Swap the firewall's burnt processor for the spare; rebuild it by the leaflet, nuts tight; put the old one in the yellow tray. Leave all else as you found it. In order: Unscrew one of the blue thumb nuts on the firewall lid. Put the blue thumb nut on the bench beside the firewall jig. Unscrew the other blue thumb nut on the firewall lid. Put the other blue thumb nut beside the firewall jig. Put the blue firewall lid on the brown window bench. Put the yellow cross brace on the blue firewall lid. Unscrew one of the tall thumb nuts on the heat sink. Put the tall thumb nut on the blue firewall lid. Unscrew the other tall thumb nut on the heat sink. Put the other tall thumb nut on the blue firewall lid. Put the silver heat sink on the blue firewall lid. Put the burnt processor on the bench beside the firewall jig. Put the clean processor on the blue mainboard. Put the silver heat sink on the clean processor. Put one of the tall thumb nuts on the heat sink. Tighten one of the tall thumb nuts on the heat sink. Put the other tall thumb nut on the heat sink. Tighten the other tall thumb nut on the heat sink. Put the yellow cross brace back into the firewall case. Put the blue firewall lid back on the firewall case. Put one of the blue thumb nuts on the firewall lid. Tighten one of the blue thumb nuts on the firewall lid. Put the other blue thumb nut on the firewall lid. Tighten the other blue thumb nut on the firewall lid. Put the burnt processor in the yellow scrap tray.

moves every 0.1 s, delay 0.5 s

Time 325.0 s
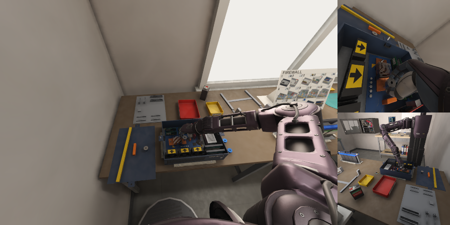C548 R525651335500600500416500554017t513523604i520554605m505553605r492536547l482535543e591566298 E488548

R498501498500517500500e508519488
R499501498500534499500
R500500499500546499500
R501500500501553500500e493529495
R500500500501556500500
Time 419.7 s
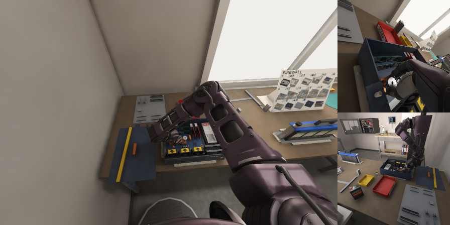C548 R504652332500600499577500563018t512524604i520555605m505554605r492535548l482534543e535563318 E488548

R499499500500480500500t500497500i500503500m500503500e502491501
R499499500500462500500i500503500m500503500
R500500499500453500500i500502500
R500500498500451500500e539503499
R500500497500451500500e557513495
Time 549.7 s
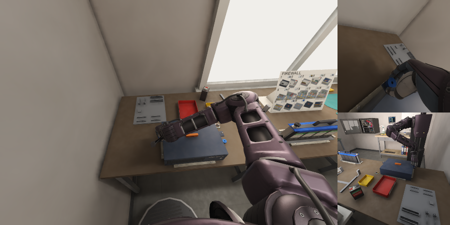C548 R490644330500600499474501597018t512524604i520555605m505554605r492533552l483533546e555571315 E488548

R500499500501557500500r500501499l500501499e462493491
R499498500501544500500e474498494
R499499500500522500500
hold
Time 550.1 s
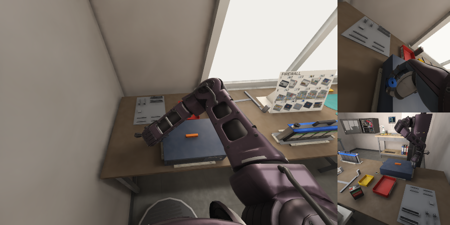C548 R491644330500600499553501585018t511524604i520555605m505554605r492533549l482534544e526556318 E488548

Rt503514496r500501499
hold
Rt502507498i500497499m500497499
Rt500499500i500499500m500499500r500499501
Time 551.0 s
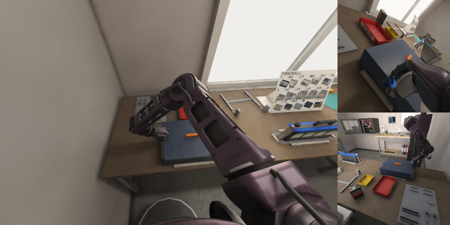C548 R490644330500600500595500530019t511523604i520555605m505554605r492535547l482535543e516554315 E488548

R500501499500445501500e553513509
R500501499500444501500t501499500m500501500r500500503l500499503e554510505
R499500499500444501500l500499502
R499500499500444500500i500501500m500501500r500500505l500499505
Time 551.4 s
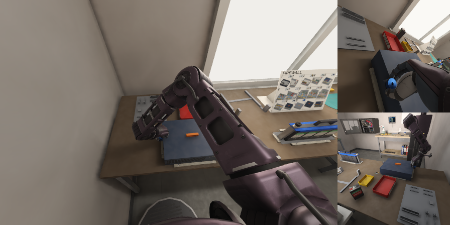C548 R491643330500600500560500580026t511520604i520559605m505558605r492534548l482535543e522550317 E488548

R499499499500444500500l500500503
R500500499500445500500l500500503
R501501500500444500500r500500502l501499502
R501500501500456501500l501499502e524505496
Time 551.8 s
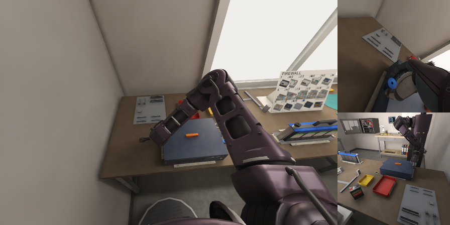C548 R490644330500600499483501599027t512519604i520559605m505559605r492534550l482534545e542553319 E488548

R500499501500478501500l500500501e528520495
Rl500500501e523519496
hold
hold
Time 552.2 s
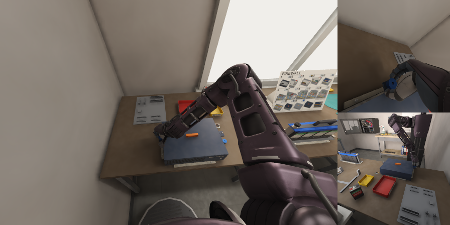C548 R490644330501600500417500555028t512519604i520560605m505559605r492534554l482533549e552548318 E488548

hold
Rt500505500i500496500m500495500
hold
R500500499500501500500i500496500m500495500
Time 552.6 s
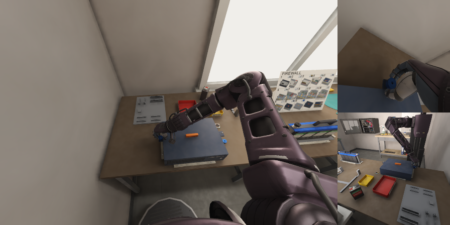C548 R490643330500600500408500538028t512519604i520560605m505559605r492534555l482533550e560554316 E488548

Rt500499500i500496500m501495500
Rt501500500i499500500m500499500
R499500499500504499500t501506499i499499500m500498499l500500499
R499500498500523499500t501513497i499496499m500495498r500500498l500500498
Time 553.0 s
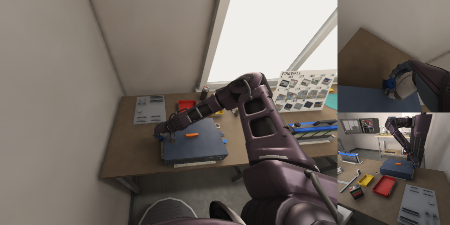C548 R490643330500600500408500538022t512522604i520557605m505556605r492534555l482533550e560554316 E488548

R499500498500543500500t501516495i499494498m500493497
R500499499500553500500r500500497l501500498e502538495
R499499499501556500500t503515496i500493498m499492497l501500498
R498499499501557500500r500500498e468519505
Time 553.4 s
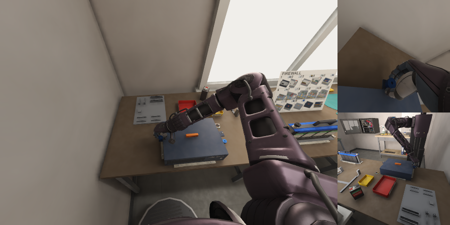C548 R490644330500600500409500541021t513522605i519556605m505554606r492534555l482533550e561555316 E488548

R498499498500557500500t503514496r499500498l500500498e448493512
R498500498500557500500m500492497r499500498e427462515
R498499499501556499500e420453508
R499498500501556498500r500501498l500500498e429466498
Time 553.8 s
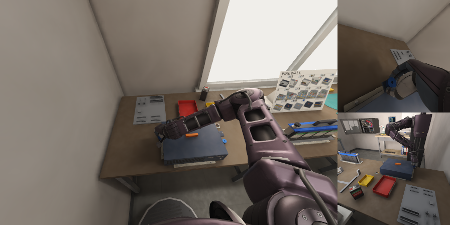C548 R490644330500600499456501590018t512524604i520555605m505554605r492533552l483533547e561569314 E488548

R499498500501557499500e446480493
R499498501500557499500e457489491
R499498501500553500500e467496492
R499498500501534500500t504515496i498493498r500501499l500501499
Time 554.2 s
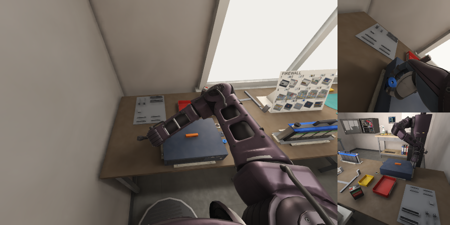C548 R490644330499600499535501594017t511524604i521555605m505554605r492533550l482533546e535559318 E488548

hold
R499499500500502500500
hold
Rt505515496r500501499l500501500
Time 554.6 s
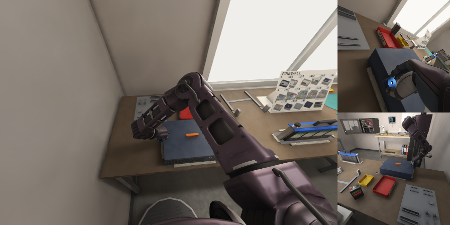C548 R491644330500600500591500541017t511524604i521554605m505553605r492534549l482533544e517554315 E488548

Rt504511497i499495499m500494498
R500498500t501504499i500498499m500498499
R500499500500497500500t500499500i500501500m500501500r500499501l500499500
R500499500500479500500t500497500i500503500m500503500
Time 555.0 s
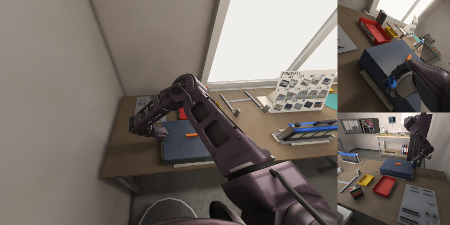C548 R490644330500600500595500530017t511524604i520555605m505554605r492535547l482534543e516555315 E488548

R500499500500459500500t500496500i500504500m500504500
R500499499500448500500
R500500498500447500500i500501500e528496507
R500500498500447500500t501500500m500502500r500500502l501499503e546511510
R500500499500448500500i500501500r500499505e554514509
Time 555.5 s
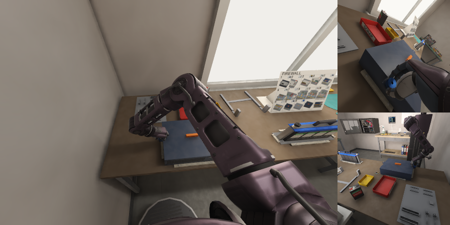C548 R491644330500600500591500541022t511521604i520556605m505555606r492535548l481534543e516553315 E488548

R499499499500447501500l501500505e555510505
R499500499500450501500t501500500l500500503
R499500499500468501500r500500502l500500502
R499499499501488500500r500500502l500500502
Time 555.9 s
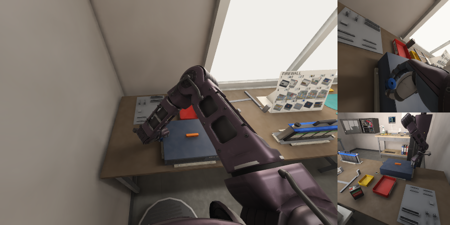C548 R491643330501600500538500593027t511519604i520559605m505559606r492535549l482533544e528551318 E488548

hold
Rr500500501
R500500500t500505500i500496500m500494499r500500501
hold
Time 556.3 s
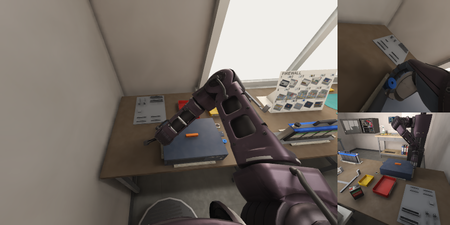C548 R490643330500600500473500596028t512519604i520560605m505560606r492534553l482533548e544553319 E488548

Ri500496500m500494500
R499500500500501500500t500499500i500496500m500495500
Ri500496500m500501500
R499500499i500495500
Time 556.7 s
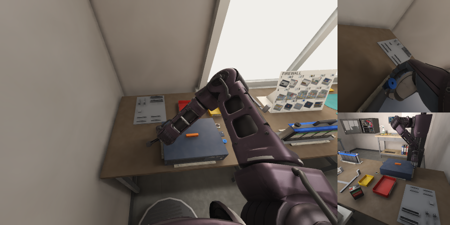C548 R490643330500600500471500596026t512520604i520559605m505558606r492534555l482533550e545553319 E488548

Rt501508499i500499500m500496499
R499500498500501500500t502517496i499495498m500491497r500500498l500500498
R499500498500504500500l501500498
R499499499500517500500t502517495i498493498m500491497r500500497e510524499
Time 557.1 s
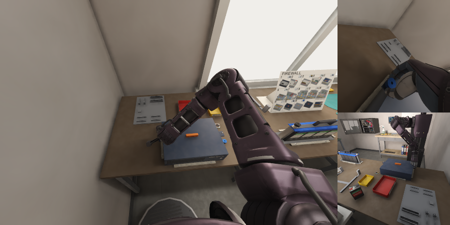C548 R490644330500600500472500596021t512520605i520554605m505554606r492534555l482533550e545553319 E488548

R499499499500532500500t503517494i498492497m500491496l501500498e499529499
R500500499499541500500t504520493i499491497m500489495r500500498e473511500
R499500499500543499500t505521493i499490497m499488495r500500498l500500498e457495500
R499499499501543499500t506523492m499488495r500500498l500500498e455489498
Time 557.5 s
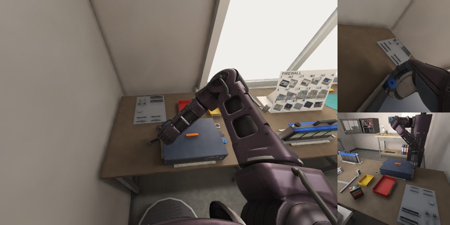C548 R490644330500600500475500597018t512523604i520554605m505553605r492534554l482533548e544553319 E488548

R499499499501541500500t507524491i498490496m499487494r500500498e458488496
R500499499500531500500t508525491i498491497m499486494r500500498l500500498e470491496
R501499498500521500500t508524491m498485493r500501498e482494497
R500499498500497500500t509524491l500501499
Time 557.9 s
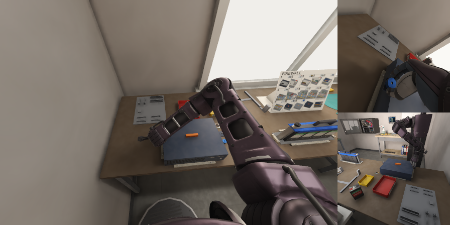C548 R490644330500600499527501596017t509523604i520553605m506553605r492534551l483533546e537559319 E488548

hold
R501499498500494500500
Rt508524491r499501499l500501499
R500500499
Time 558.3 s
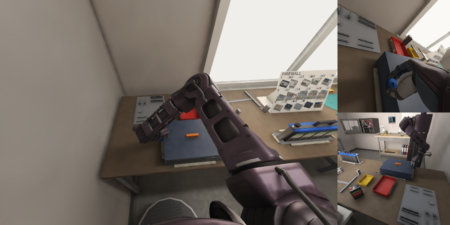C548 R490644330500600500567500575016t509524604i520551604m506555606r492534549l482533544e524555317 E488548

Rt506518494i498493497m501489495
R500499499t502506499i499498499m501497499r501500500
Rt500499500i500501500m500501500r501499501l500499501
R500499499t500497500i500503500m499503500
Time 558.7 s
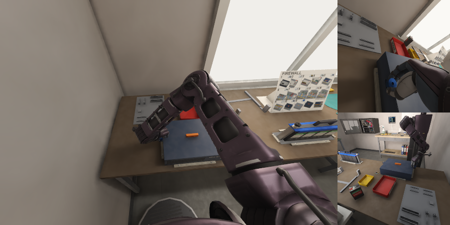C548 R490643330500600500559500581016t511524604i521552605m504554605r492535548l482534543e524553317 E488548

R500499499500496500500t500496500i500505500m499505500
R500499499500478500500e515499503
R500500499500458500500r500500501l500500501e529499505
R500500498500448500500t501499500i500502500m501501500r499500503l501499503e537498504
R500500498500450500500t501500500m502500500r499499503l500499502e544503503
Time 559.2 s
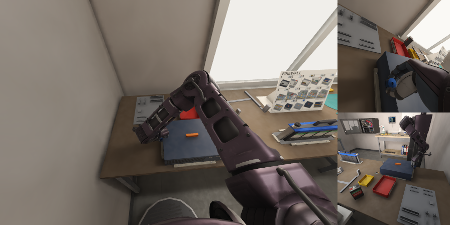C548 R490643330500600500559500581020t511522604i521554605m504555606r492534548l482534543e525553317 E488548

R499499498500468500500i499501500r500498503
R499499499500488500500r500499502l500500501e514503500
Rt501500500r500500502
Rl501500501
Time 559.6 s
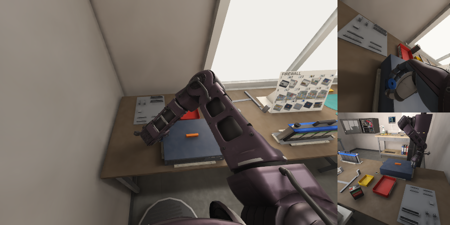C548 R491644330500600500523500597028t511519604i521558605m503560606r492534549l482534544e535554319 E488548

R500500499500500500500t501505500i500497500m500494499r500501503l500500503
Rt500505500l500500503
Ri500497501m500495500
Rt500499500i500497500e507510499
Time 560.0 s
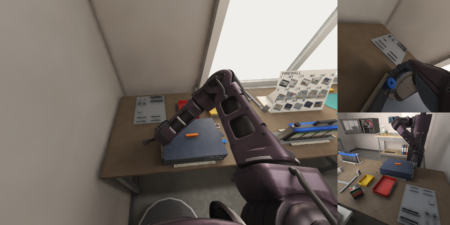C548 R490643330500600500485500599028t512519604i520559605m505560606r492533553l482533546e542554319 E488548

R498500499500501500500i500496500m500501500
Rt500501500i500498500m500499500
Rt501511498i499496499m500495498r500500499l500500499
Rt501518495i499492498m500491497r500500497l501500498
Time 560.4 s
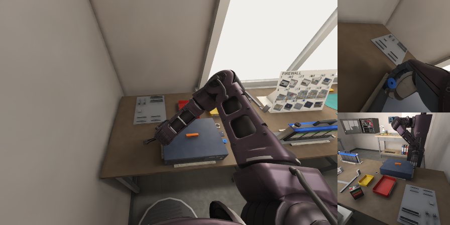C548 R490643330500600500485500599022t513522604i520557605m505555605r492534556l482533549e543554319 E488548

R499499498500503500500t501515496
R499499499500515500500t502517495i499492497m500491496r500500497l501500498
R499499499500528500500l500500498e480507500
R499500499500535500500r500500498l500500498e471500500
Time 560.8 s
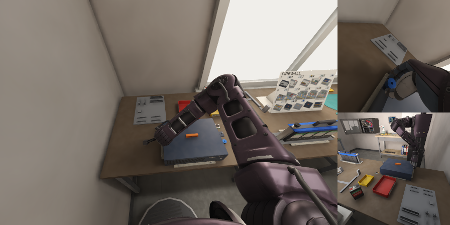C548 R490644330500600500486500599020t513522604i520555605m505555605r492534556l482533550e545557319 E488548

R499499499501536500500r500500498l500500498e468497499
R499499499501536499500t507519494i498492498m499491497r500500498e468493498
R499499499500536499500t509521493i498491498m499489496r500500498l500501498e465490496
R499499499500537500500t511523492i498490497m499488495r500500498e468490495
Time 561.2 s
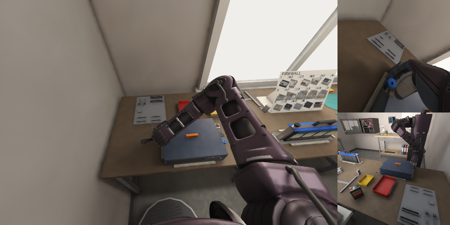C548 R490644330500600499507501600017t511523604i520554605m505553605r492534552l483533547e541559319 E488548

R498499499500535500500t513522491i498489496r500501498e472493495
R498499500500522500500t515521492l500501499
Rt516521492i497487495
R497498501
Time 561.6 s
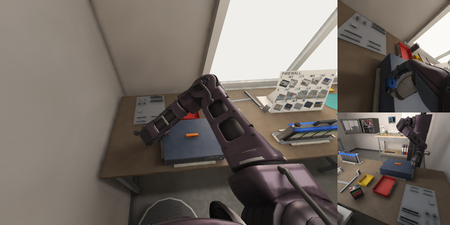C548 R490643330500600500555500583016t506525603i520553605m505554605r492533550l482533545e527556318 E488548

Rt516520492i497486495m500493497r499501499
R498500500500500500500
hold
Rt516520492r500501499
